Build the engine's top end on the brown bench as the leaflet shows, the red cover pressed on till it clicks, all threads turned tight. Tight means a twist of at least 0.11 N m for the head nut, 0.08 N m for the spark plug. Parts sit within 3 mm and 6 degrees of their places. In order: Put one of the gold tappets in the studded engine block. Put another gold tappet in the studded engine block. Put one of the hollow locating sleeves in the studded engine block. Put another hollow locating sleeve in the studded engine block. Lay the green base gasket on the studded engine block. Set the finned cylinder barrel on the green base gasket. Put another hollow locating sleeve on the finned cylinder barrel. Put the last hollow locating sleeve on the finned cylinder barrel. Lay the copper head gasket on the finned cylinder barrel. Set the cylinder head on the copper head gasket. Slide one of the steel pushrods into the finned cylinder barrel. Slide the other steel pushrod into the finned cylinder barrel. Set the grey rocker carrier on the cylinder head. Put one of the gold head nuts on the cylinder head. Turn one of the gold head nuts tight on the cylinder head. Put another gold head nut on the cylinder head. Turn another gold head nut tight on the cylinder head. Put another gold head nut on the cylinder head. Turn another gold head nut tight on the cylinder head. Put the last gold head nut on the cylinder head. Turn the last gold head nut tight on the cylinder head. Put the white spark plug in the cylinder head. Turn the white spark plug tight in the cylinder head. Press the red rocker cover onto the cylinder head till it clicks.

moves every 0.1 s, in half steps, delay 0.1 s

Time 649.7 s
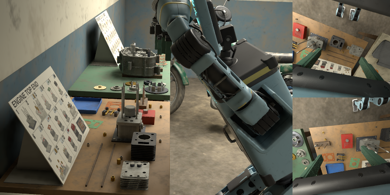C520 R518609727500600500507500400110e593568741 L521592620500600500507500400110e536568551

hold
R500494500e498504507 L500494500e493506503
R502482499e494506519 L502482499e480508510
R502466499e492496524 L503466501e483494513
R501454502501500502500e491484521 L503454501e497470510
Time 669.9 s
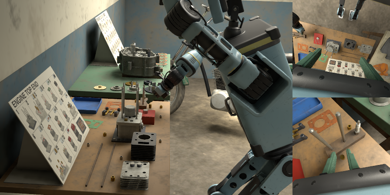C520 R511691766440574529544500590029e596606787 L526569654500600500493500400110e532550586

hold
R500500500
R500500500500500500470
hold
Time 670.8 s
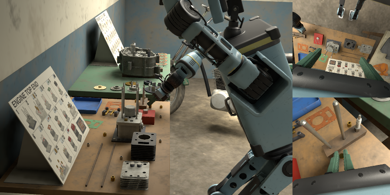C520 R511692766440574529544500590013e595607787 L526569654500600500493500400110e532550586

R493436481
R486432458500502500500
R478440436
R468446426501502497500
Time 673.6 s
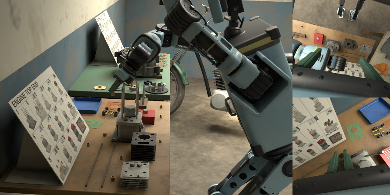C520 R467645659443579523539501592013e523589719 L526569654500600500493500400110e532550586

R530550472502520506500
R533548492501522504500
R537546503503524501500e495524476
R548556514503528501500e497526480
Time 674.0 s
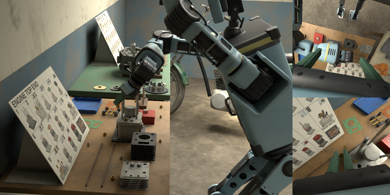C520 R474655656445577534554501584013e522596711 L526569654500600500493500400110e532550586

R559562521503530503500
R558556525503526503500
R548544527503518501500
R527524520501510502500
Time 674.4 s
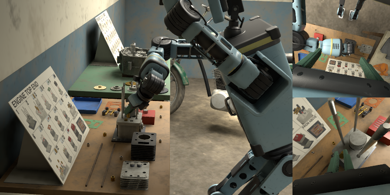C520 R486667661451575545569501573013e521603710 L526569654500600500493500400110e532550586

R509508507
hold
hold
R501504497501500497500
R504508499
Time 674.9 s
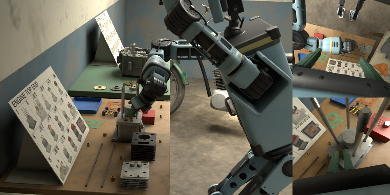C520 R487668662452574546570501572013e521604710 L526569654500600500493500400110e532549586

R502510499
R500510500
R500510500
R500510500
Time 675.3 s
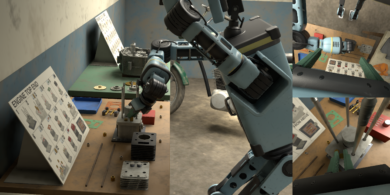C520 R488671662452575546570500572013e522605710 L526569654500600500493500400110e532549586

hold
hold
hold
hold
R500510500
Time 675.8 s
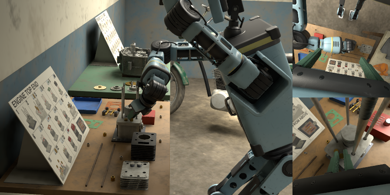C520 R488672662452575546570500572013e522606710 L526569654500600500493500400110e532549586

R500518500
hold
hold
hold
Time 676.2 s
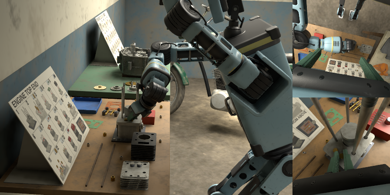C520 R488674662452574546570500572013e522607709 L526569654500600500493500400110e532549586

R502502499499500498516
hold
hold
R497502499
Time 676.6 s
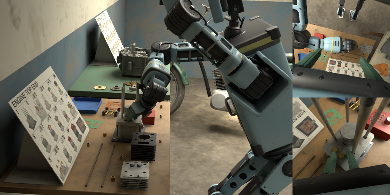C520 R488674662453575546570500572029e522607709 L526569654500600500493500400110e532550586

hold
hold
R504474488499496498500 L495518470500494500500e501494457
R515454471497494497497e498460488 L491538435500488500500e497500418
R534474438493488494500e496472467 L489548412500484500500e488518400
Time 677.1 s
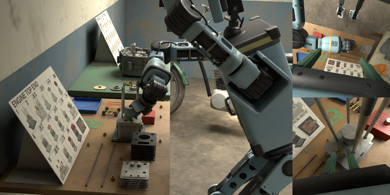C520 R489669659452576544568500573027e521603708 L525573647499600500498500400110e532549577

R558508414489480489500 L488554404500482500500e487532398
R582526435487474483500 L485556403500482500500e493538396
R600532476487472481500 L485558403499482498500e500542397
R601534520489474483500 L486556405499482498500e507544399
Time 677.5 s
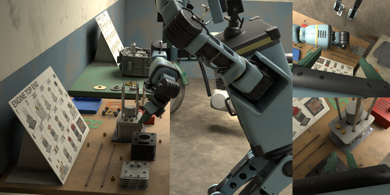C520 R507673646455584528553500585026e521606705 L522585626500600501512501401110e530557554

R591540545492480484500 L488556404500482500500e515544403
R556554535494488489500 L487556402500482500500e523546406
R523564515 L487556402499482498500e530548410
R506542504 L484558401499482498500e536552414
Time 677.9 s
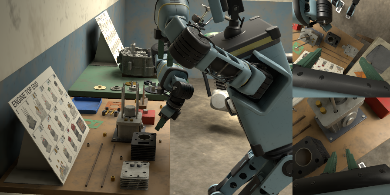C520 R520684653459589520544501590026e522612713 L520598604500600501525501403110e535568533

R501514502 L484558401500482500500e543552420
L487556402498482501500e549552424
L487556402498482501500e553552431
L487556402500482500500e561550435
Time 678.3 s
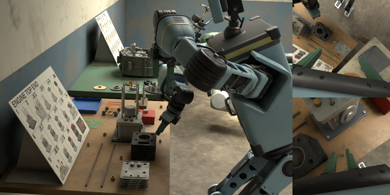C520 R520686653459589520544500590026e523613713 L517611582500600500539500408110e546580515

L488554404500482500500e564546442
L490548421497486499500e554534456
L493536441497490499500e537526473
L495518470500494500500
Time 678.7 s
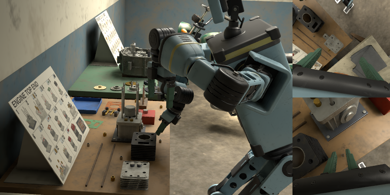C520 R520686653459589520544500590026e522613713 L515621565500600500548500412110e558588505

L497504491
R500500500
hold
R500504500
R500520500
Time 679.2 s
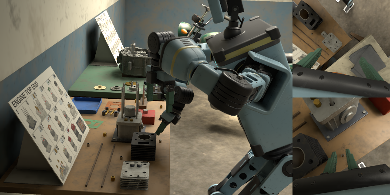C520 R520686653459589520545500590026e523613713 L515622563500600500549500413110e559589505

R502536499500498500500
R502540499
R500534500
R500520500
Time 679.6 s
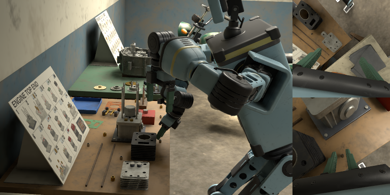C520 R520693653459589520544500590026e523618712 L515622563500600500549500413110e559589505

hold
R500502500
R500500500500500500474
hold
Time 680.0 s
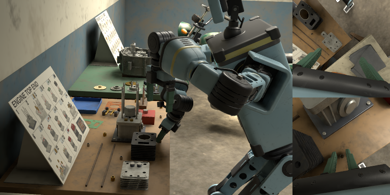C520 R520695653458589520544500590024e523618712 L515622563500600500549500413110e559589505

R500500500
hold
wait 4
R503500501
hold
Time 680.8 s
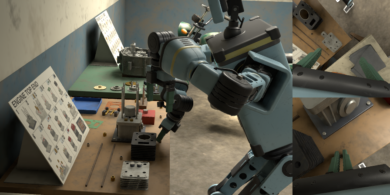C520 R520695653458589520544500590010e523618712 L515622563500600500549500413110e559589505

hold
hold
R500466500
R498430501
R493408503500506500500 L502500499
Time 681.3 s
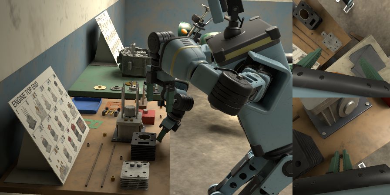C520 R520689653458589520544501590010e523614713 L515622563500600500549500413110e559589505

R486398507500512500500
R476396515500520500500e497430516
R467400521502528499500e500412511
R462402525502534499500e505400509
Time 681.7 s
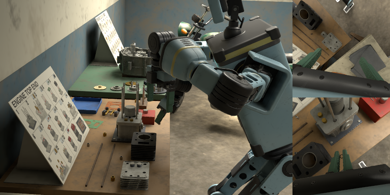C520 R516667655461589524554501584010e522599716 L515622563500600500549500413110e559589505

R460402525500536500500e512404508
R459404526500536500500e516410509
R457406527500536500500e521418509
R451412529500536500500e522426502
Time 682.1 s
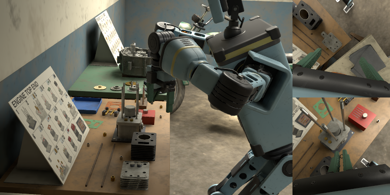C520 R507646661469589534575500567010e526578718 L515622563500600500549500413110e560589505

R448424532500536500500e522438500
R447456530500530500500e511470502
R452490526500522500500e501498504
R472504517
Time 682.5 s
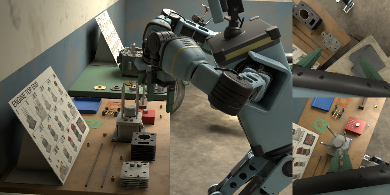C520 R496633668479589540589500546010e528571719 L515622563500600500549500413110e559589505

R491502505
R500500500501500502500
hold
hold
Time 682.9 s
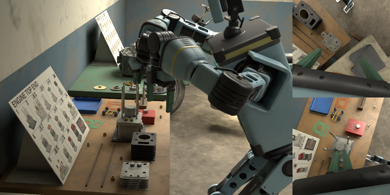C520 R493633669480589541590500544010e528571719 L515622563500600500549500413110e559589505

R498504501
R498506501
R500508500
R500510500
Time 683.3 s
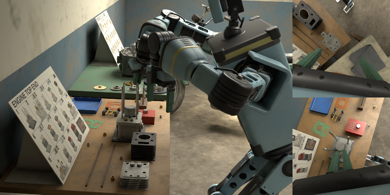C520 R493634669480589541590500544010e528572719 L515622563500600500549500413110e559589505

R500510500
R500510500
hold
hold
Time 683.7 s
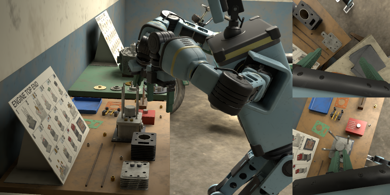C520 R493636669480589541590500544010e528573719 L515622563500600500549500413110e559589505

hold
R500532500
R500564500
R500580500
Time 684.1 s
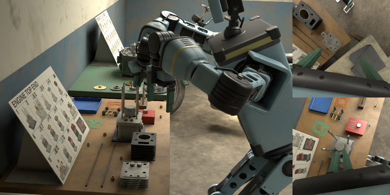C520 R493641669480589541590500544010e526577719 L515622563500600500549500413110e560589505

R499580498e487538488
R500580500
R500578500
R500578500
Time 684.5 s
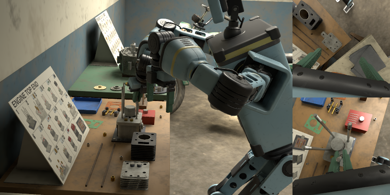C520 R493659669480589541590500544010e524586717 L515622563500600500549500413110e559589505

R500572500
R500552500
R500532500
R502516499
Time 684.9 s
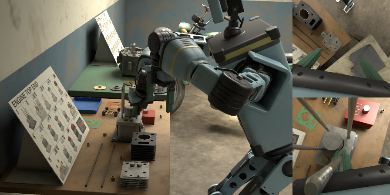C520 R493672669480589541590500544010e522594716 L515622563500600500549500413110e559589505

hold
hold
R500502500
R500504500500500500510e499496492
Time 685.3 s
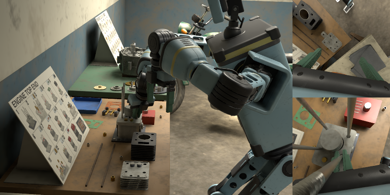C520 R494674669480589541590500544010e522594716 L515622563500600500549500413110e559589505

R500504500500500500505
hold
hold
hold
hold
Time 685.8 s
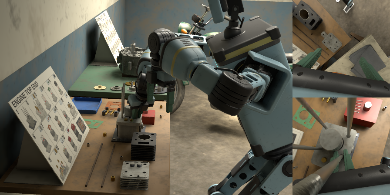C520 R494674669480589541590500544015e522594715 L515622563500600500549500413110e559589505

R500470500
R500442500
R500430500
R499430503502502499511
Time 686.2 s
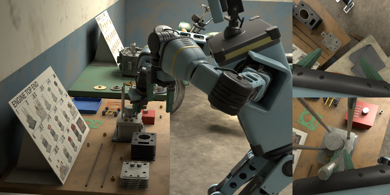C520 R493664669479589541590501544015e523588717 L515622563500600500549500413110e559589505

R498430505502508499500
R496430508503512501500e508460505
R496430512503512501500e512456504
R496430512503512501500
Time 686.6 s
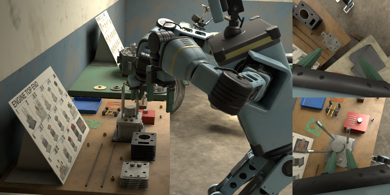C520 R493648671482588543593501537026e525579718 L515622563500600500549500413110e559589505

R497432516502514499500
R499430520503518501500e516454503
R509438529504528500500e523440498
R517448534504536500500e526436497
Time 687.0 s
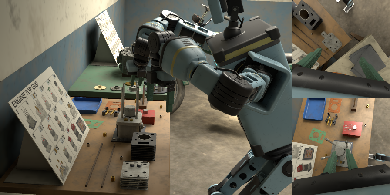C520 R493633676489587548597500523026e529569719 L515622563500600500549500413110e559589505

R522472537504536500500e520458503
R526496535506534500500
R529516536506534500500
R529522538504536500500
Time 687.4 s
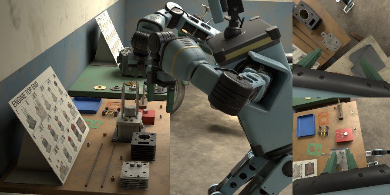C520 R499631684502585552600500496026e532564721 L515622563500600500549500413110e559589505

R533530543502540499500
R536538546502544499500
R535544547502546499500
R531544544499544498500e507518540
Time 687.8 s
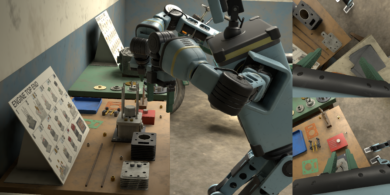C520 R506639694519584550593501463026e532568730 L515622563500600500549500413110e559589505

R526538535497534499500
R521532526498528501500
R519534529500530500500
R521540533498532501500
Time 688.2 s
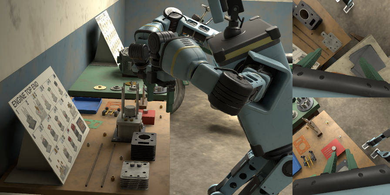C520 R511647701531585543581500441026e534572737 L515622563500600500549500413110e560589505

R525546538499536503500e514532550
R525550540499538503500
R525552538498538501500
R524552536499538503500
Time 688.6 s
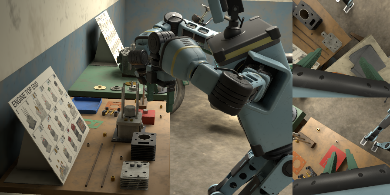C520 R517658710541586532561500421026e537579748 L515622563500600500549500413110e560589505

R524554536499536503500
R522554537497534503500
R522556537497534503500e532548550
R521556535499534503500e533550548
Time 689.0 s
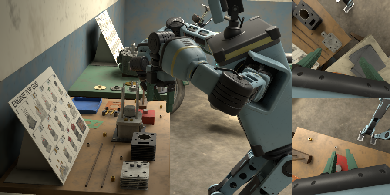C520 R522671718546587518537500407026e543588759 L515622563500600500549500413110e559589505

R521556535499532503500e536546544
R521552533500532504500e536536538
R520552531501530502500e537542537
R516542526499526503500e532538529
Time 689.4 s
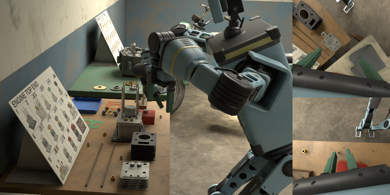C520 R527683725547588507513501401026e551598768 L515622563500600500549500413110e559589505

R510526515499516503500e522520518
R502508506501504502500
hold
hold
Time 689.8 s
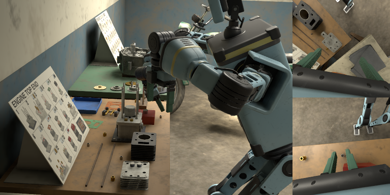C520 R528686727547588504507501400026e553600770 L515622563500600500549500413110e560589505

hold
hold
R500518500
R501538502
R501542502
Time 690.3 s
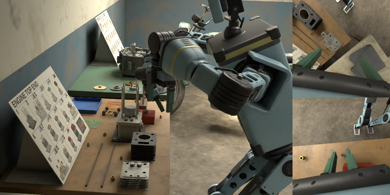C520 R528689727547588504507501400026e553602769 L515622563500600500549500413110e559589505

R500534500
R500520500
hold
hold
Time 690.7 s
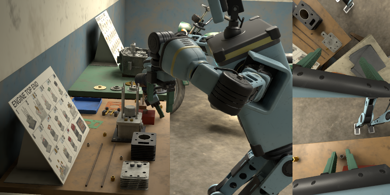C520 R528695728547588504507501400026e552604768 L515622563500600500549500413110e559589505

R500500500500500500474
hold
hold
hold
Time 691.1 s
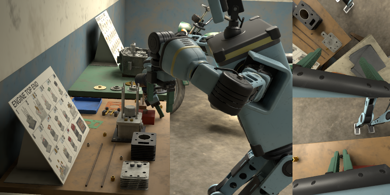C520 R528695728547588504507501400010e552604768 L515622563500600500549500413110e559589505

hold
hold
R496478495500482500500
R489454489500458500500
R483442483500436500500e472464476 L500500500
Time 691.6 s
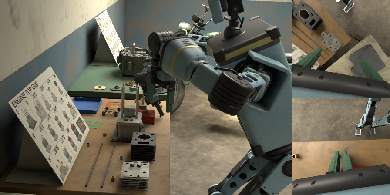C520 R527690727545588511522500402010e550602767 L515622563500600500549500413110e559589505

R477438479500420500500e464458466
R472434476500414500500e464456462
R471432474502412499500
R471434473502410499500
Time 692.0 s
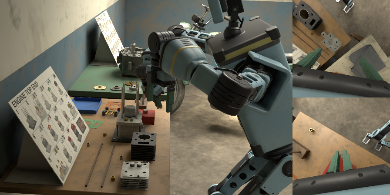C520 R521675721530589536576500435010e543593760 L515622563500600500549500413110e559589505

R470436471500412500500e483456472
R467436470500412500500e492450479
R467436468500412500500e498456484
R465436464500412500500e505454490
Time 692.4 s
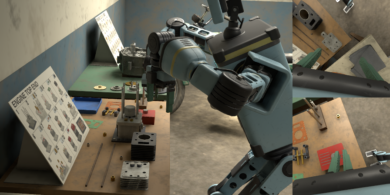C520 R514661714500589546600501498010e541582755 L515622563500600500549500413110e559589505

R466442461500412500500
R465442458500412500500
R464442454500410500500
R464444449500410500500e523468511
